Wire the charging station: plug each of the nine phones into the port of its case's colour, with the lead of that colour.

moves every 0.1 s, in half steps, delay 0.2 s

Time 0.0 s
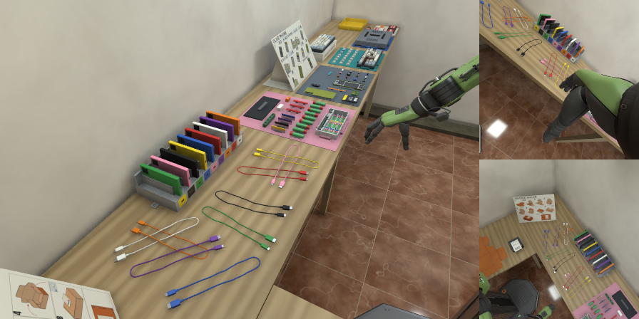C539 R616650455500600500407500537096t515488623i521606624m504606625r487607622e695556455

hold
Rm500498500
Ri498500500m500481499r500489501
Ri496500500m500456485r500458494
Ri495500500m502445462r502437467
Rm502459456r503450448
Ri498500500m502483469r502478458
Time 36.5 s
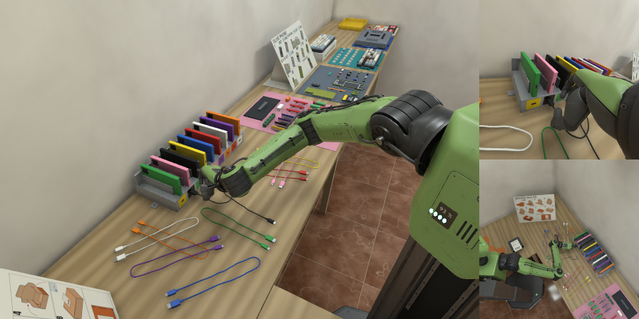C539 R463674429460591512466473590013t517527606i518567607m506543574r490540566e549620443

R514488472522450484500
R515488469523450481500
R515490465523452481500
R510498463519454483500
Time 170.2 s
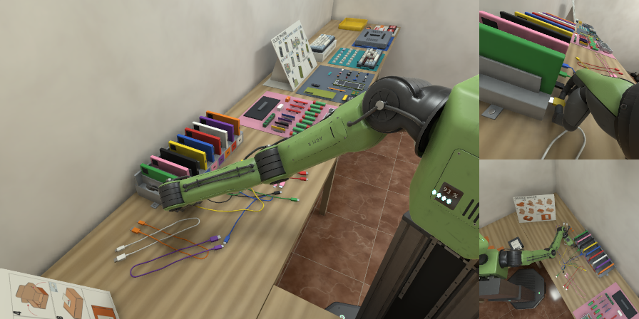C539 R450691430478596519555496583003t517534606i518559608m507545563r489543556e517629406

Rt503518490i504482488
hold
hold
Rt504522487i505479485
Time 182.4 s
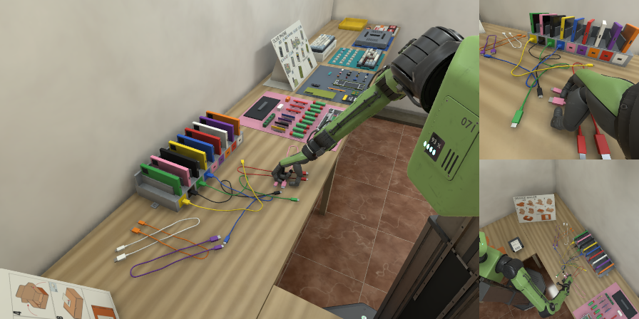C539 R535697456482589457407500538012t517527606i517567608m506543574r490540566e609597458

R503506497502502499500
R503510497502504499500
hold
hold
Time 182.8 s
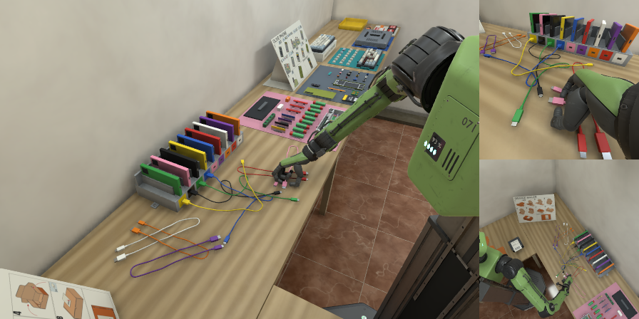C539 R535697456481589458408499539012t517528606i518566607m506543574r490540566e609598457

R509500495497496497500t500499501
R512494493496492495500i499501503
R512492493t499499502i498501503
hold
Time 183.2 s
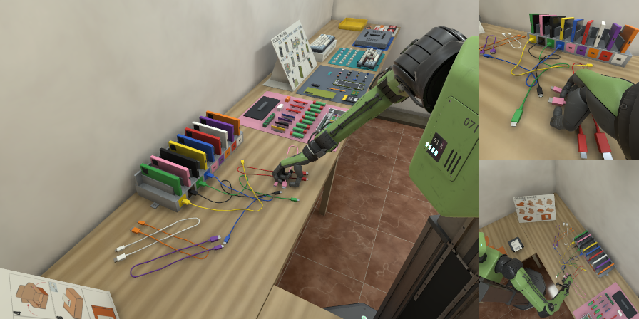C539 R536697456482589458407499537012t518527606i518567607m506543574r490540566e609598458

R508498494t499500500
R506502495499502498500t500500499
R505508496500504497500i500498500
R506510495500504497500i500498500
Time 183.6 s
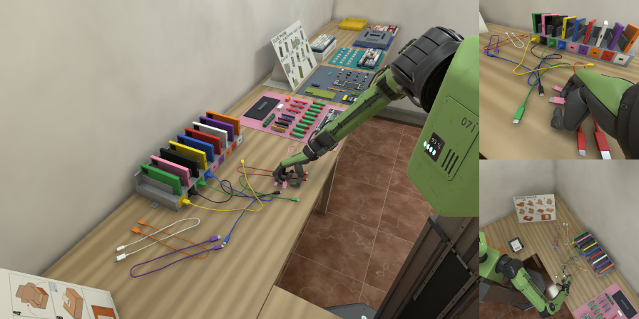C539 R536697455482588457407499537013t517527607i517568609m506543574r490540566e609597458

R509510495
R510508497499502496500i499499501
R510508497
Rt499500502i499499502
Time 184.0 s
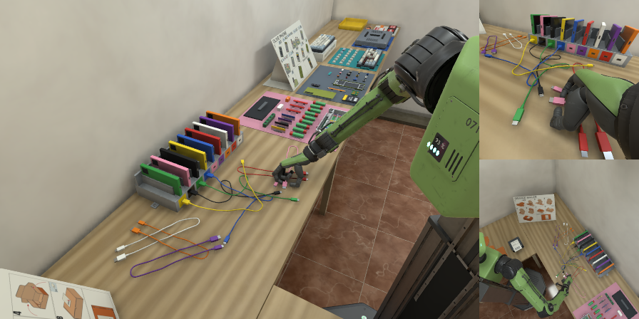C539 R535697455480589458408497538012t518527605i518566607m506543574r490540566e610599457

hold
R515504496i499500503
R513492497495494494500t498500502
R513478503492488496500i499501503
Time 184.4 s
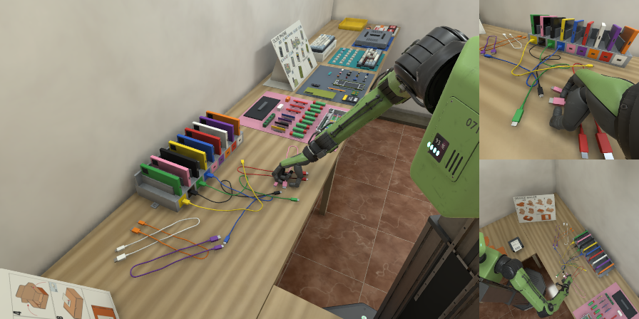C539 R535697455480589458407497538011t518528606i518565607m506543574r490540566e609599457

R514466514489484499500t498499501
R514460527489484499500t500499500
R513464533491486502500t501500499i500500498
R511474530493490501500t501500499
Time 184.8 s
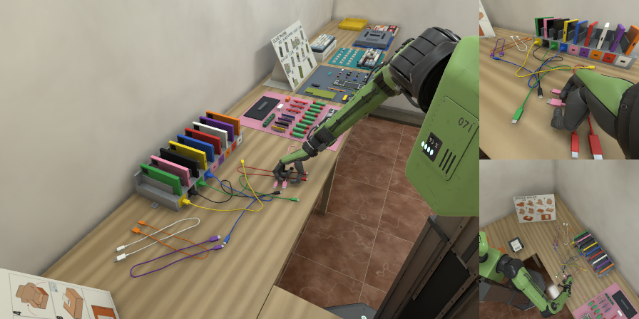C539 R537692458485586452404500529012t516527607i517566610m506543574r490540566e607593461

R507486518
hold
R499498498
hold
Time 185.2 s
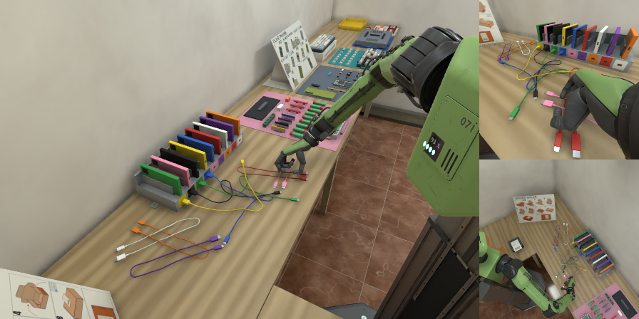C539 R539689462487585448403500525012t517527606i517566608m506543574r490540566e605590463

hold
hold
hold
hold
R496506495506500501500
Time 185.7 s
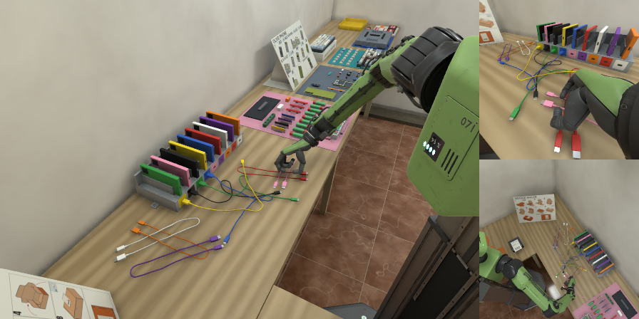C539 R539689462487585448403501525012t517527606i517567608m506543574r490540566e605590464

R491514489512502498500
R489518483515504496500
R488518482516504495500
R489516483516504495500
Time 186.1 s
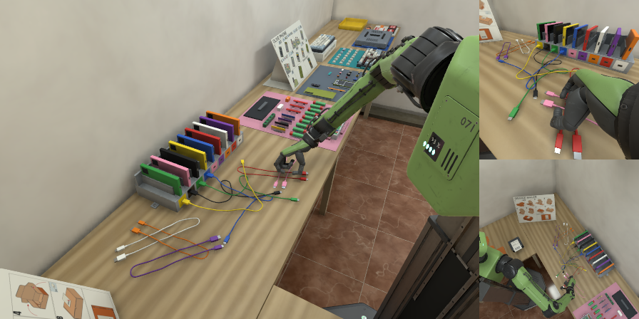C539 R538690461487587453403500526012t517527606i517567608m506543574r490540566e605590463

R490514485515504496500
R494514487510504497500
R496512488507506499500
R498512494504506499500
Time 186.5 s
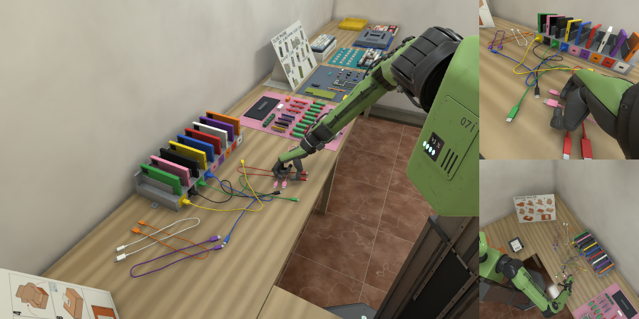C539 R536694458489592463404500529012t517527606i517567608m506543574r490540566e607592462

R500510497503504500500
R506506498
R509502498500498500500
R510502497497498500500
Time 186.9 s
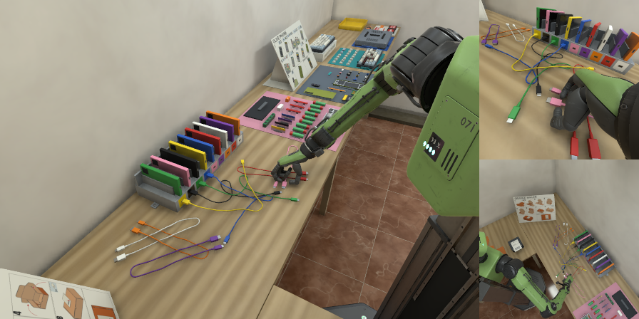C539 R535696457488593466405499532012t517527606i517567608m506543574r490540566e608595460

R510502497
hold
R504504499
R502506499503502500500
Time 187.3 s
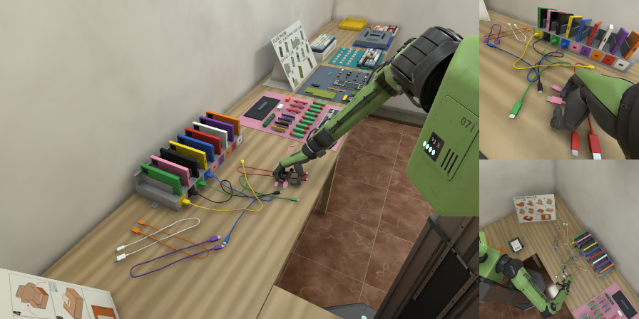C539 R537697456488593465405500531012t517527606i517567608m506543574r490540566e609594460

R502510499
R503508500502502499500
R503508500500502497500
hold
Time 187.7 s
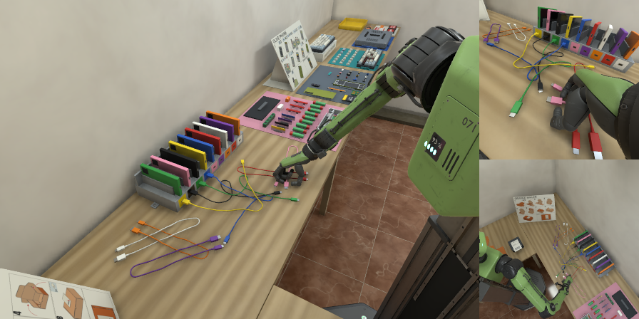C539 R537697456487593466405498532012t518528605i517566607m506543574r490540566e609596459

Ri500501502
R507506499t499499502
R509500498497496497500t498499502i499502503
R510492497495492497500
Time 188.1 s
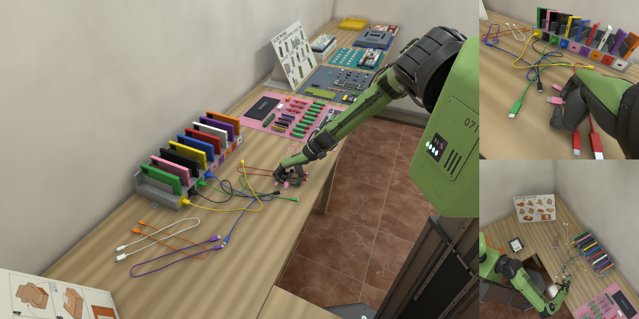C539 R537697457486593467405498533011t519528605i518565606m506543574r490540566e609596459

R510492497t497499502i499502503
Rt498499502
R506496498t500499501
R503502497502502499500t500499500
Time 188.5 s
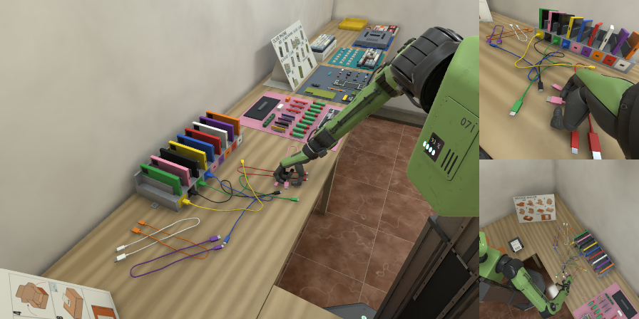C539 R538697456488593464404499529013t516527607i517567609m506543574r490540566e609594460

R502508499502504499500t501500499i500500499
R502510499502504499500
R503510500502504499500
Ri500499500
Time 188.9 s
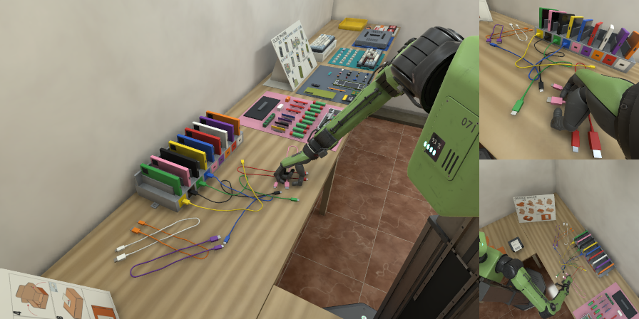C539 R538697456488593465405499531013t517527606i517567608m506543574r490540566e609595459

Ri500499501
hold
Rt500500501
Rt500504501i500496501
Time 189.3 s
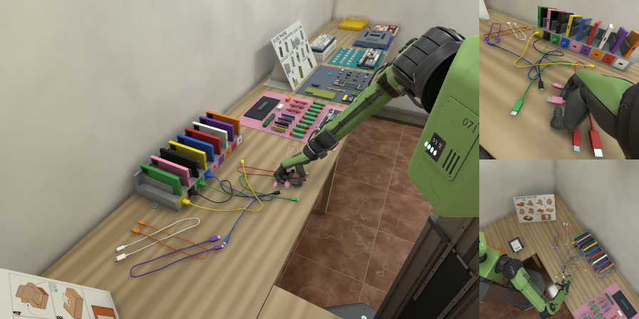C539 R538697456488593466405500532013t518527605i518567607m506543574r490540566e609595459

hold
R503508500t500504501i500495501
Ri500495501
hold
Rt499503501i500496501
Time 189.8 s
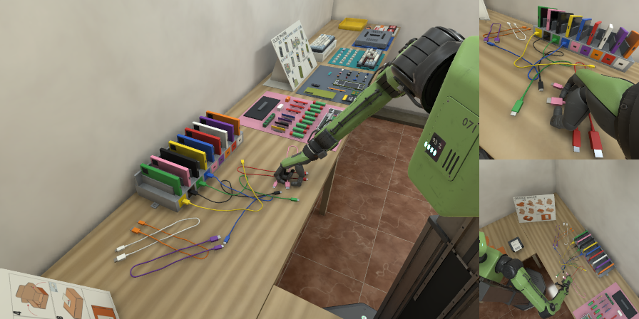C539 R538697456488593466405499532009t518530606i518564607m506543574r490540566e609595459

hold
Rt499503501
Rt499502499i500497499
R506506501500500500500t500511495i502488494m500501498r500501498
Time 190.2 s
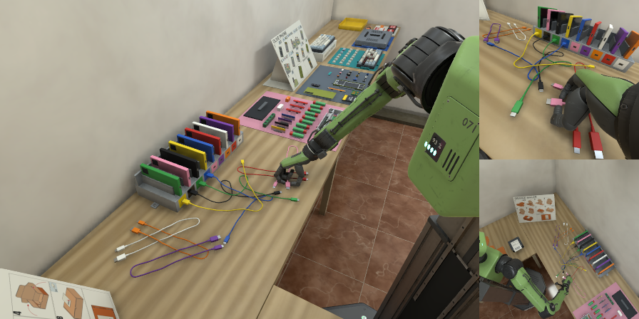C539 R537697456488593466405499532005t518532606i518562607m506543574r490540566e609596459

R506502501499498498500t501519490i504481489m501500497r500500497
R506496501497496500500t502520489i504481488m501500497r500500497
R503490500497494500500i504481490m500500497r500500497
R500484500496492501500t501517491i503484492m500500497r500500497
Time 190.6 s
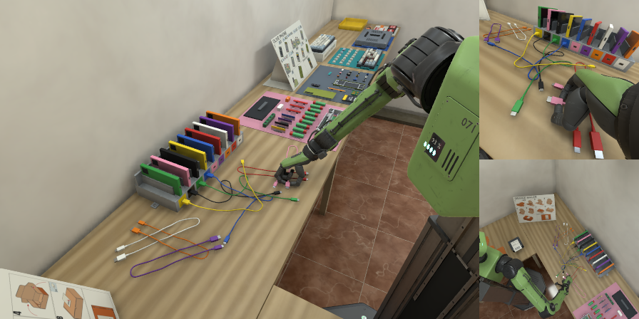C539 R538697456488593465405500531002t519534605i518559606m506543571r490540564e609595459

R500480500494490502500t500513494i502488495m500500497r500500497
R500476500493486503500t500509495i502492496m500500497r500500497
R500474500491484502500t500504497i501495498m500500497r500501497
R500474500491486502500t500503498i501496498m500500497r500501497
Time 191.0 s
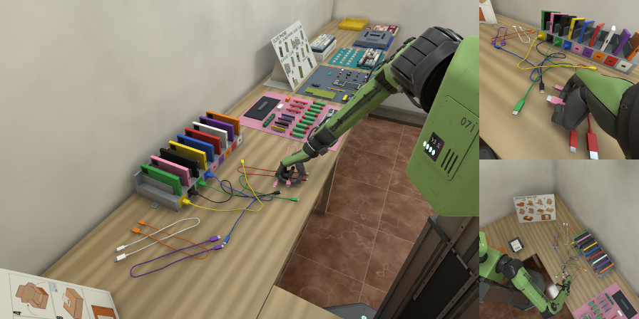C539 R538694456489592461403500525002t518534606i518559607m507543568r490540560e607591462

R500478500491490502500t500503499m500500497
R500486500494494502500t499502499i500496498m500501498r500501499
Rr500502499
Rm500501500r500501500
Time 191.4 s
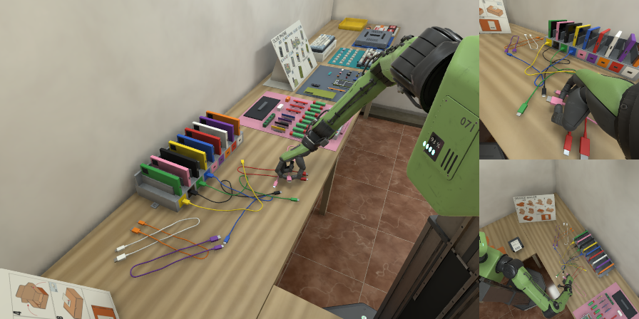C539 R538689456492589455401499517003t519533606i518560608m507543564r490541557e605588464

Ri501497499m500501501
R503500497500498500500t500503498i501496498r500500501
R521496494497492500500t500506497i501493497m500500501
R541490490493484501500t501507497i501492496
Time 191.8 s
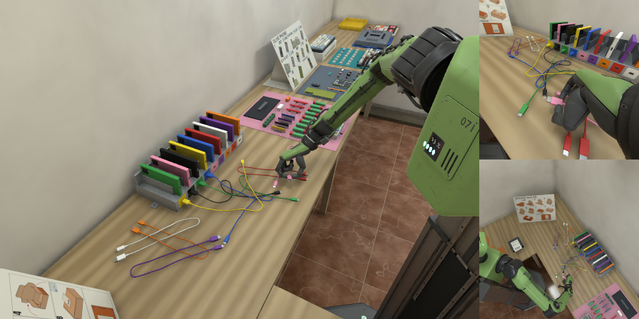C539 R538689456492589455401499516004t518533606i518560608m507545564r490543556e605588464

R561484487487476500500t501508497i502491496m500500499r500500499
R574478484486472501500
R577470484483470501500
R571462486480472501500t501511495i501490495
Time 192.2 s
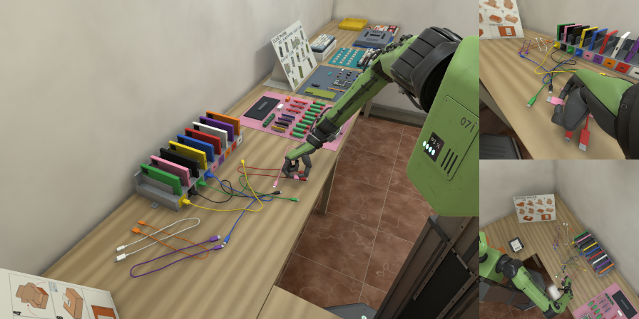C539 R550686453499585448400499500004t518533606i519559608m507545564r490543556e606584465

R547450488474476500500t501512494i501488494
R517444489472482500500t501514493i502487493
R484444490470490501500t502516491i503485491
R462450492473496501500t502515492i503486492m500500499
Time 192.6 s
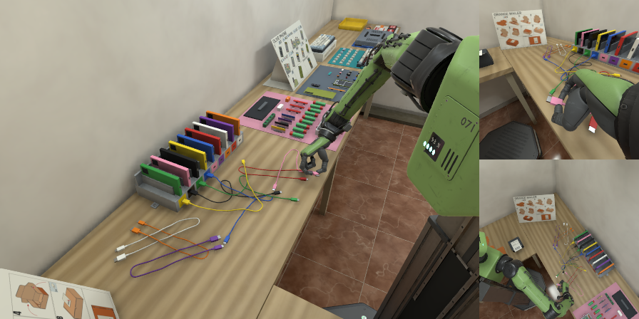C539 R560678450507577437401497485003t518534606i518559608m507545563r490543556e604579468

R454460494477502503500t501510495i501490495r500501499
R458472495483504504500t501508496i501492496
R475484497490504500500
hold
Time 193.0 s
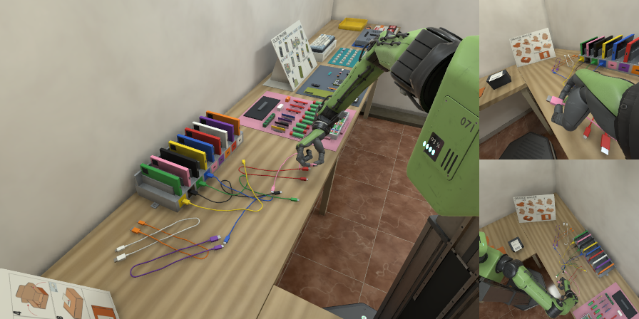C539 R553668449508565424402493484003t518534606i518559608m507545562r490543555e600580468

hold
hold
hold
R520494489490500503500
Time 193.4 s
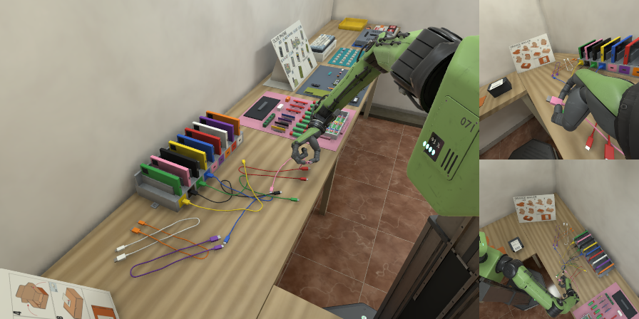C539 R551667448507563422401493485003t519533606i519559608m507545562r490544555e600580468

R542484479478500505500
R559474471471500505500
R562468466467498506500
R557462462466496509500
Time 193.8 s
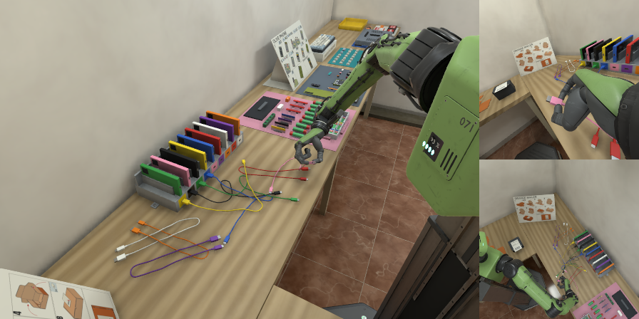C539 R556665446506555417402489486003t519533606i519559608m507545562r490544555e604582466

R548462464469496509500
R536466468473496508500t501511495i501490495r500499501
R527472476478498508500t501509496i501492496
R514482486
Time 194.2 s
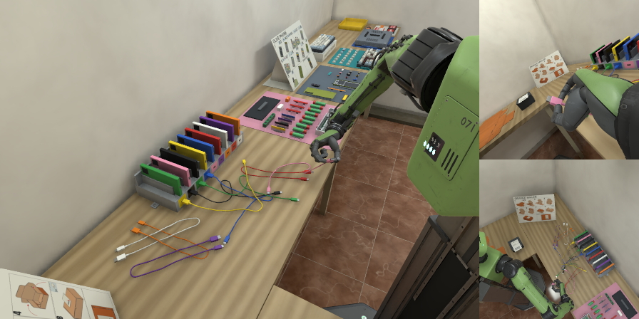C539 R567657438505535407403480488003t519533606i519559608m507545562r490544555e611585463

hold
hold
R498500501500500500500
hold
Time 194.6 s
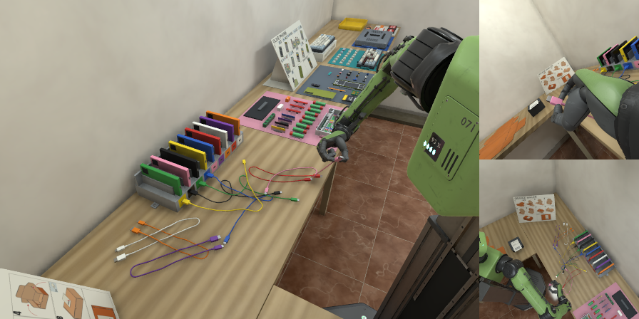C539 R570654435505528404403477488003t519533606i518559608m507545562r490543556e612585463

hold
hold
B500500502
B500500514
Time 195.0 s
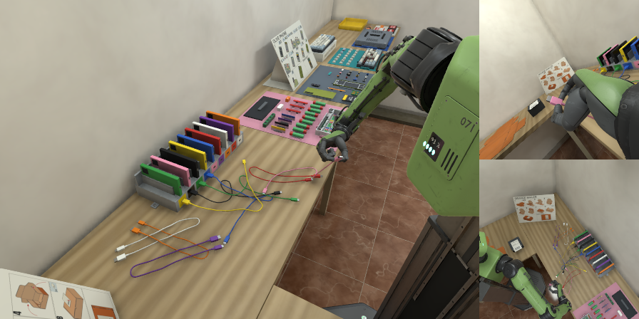C539 R570654436505528404403477488003t519533606i518559608m507545562r490543556e612586463

B500500532
R498498497 B500500546
B500500546
B500500534
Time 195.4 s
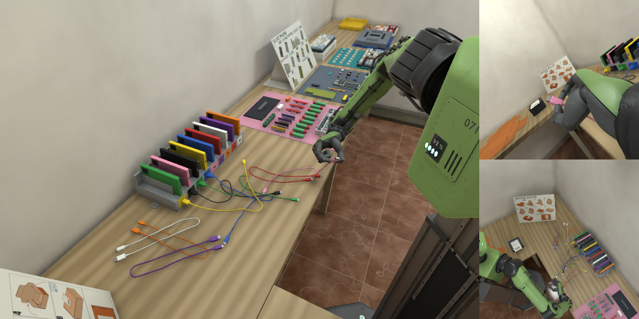C539 R563654433512528405405477481003t519533606i518559608m507545562r490543556e604586463

hold
R504500502
R504500502
hold
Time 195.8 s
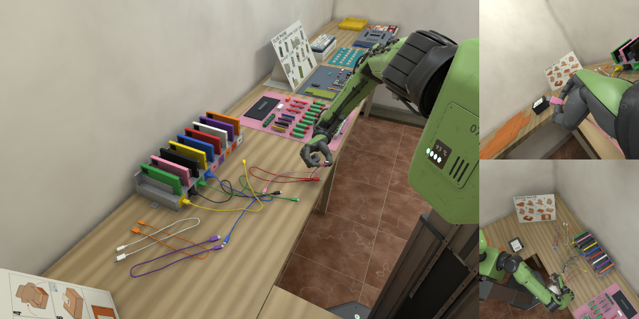C539 R558654430518528406406477475003t519533606i518559608m507545562r490543556e596585463

hold
hold
hold
hold
